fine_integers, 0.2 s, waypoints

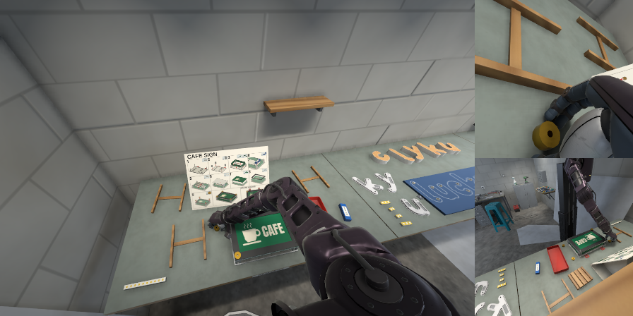R 492 -125 833, 0 0 -100, 76 65 0, 36, tips 12 15 104, 20 64 105, 5 64 105, -8 35 53, -19 33 47. Base. Head -28 42. Camera 125 -41 1608, 66 -35 -67, -47 -89 0
49173,-12517,83264,-13168,-28515,-58,3613,1215,1506,10430,2023,6396,10515,532,6361,10503,-841,3467,5276,-1854,3346,4690,0,0,0,-4841,7325

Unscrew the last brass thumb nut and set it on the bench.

49148,-12615,83351,-13172,-28515,-57,3640,1225,1478,10431,2022,6376,10513,529,6409,10505,-839,3452,5516,-1795,3316,4973,-1,-6,-3,-4833,7328
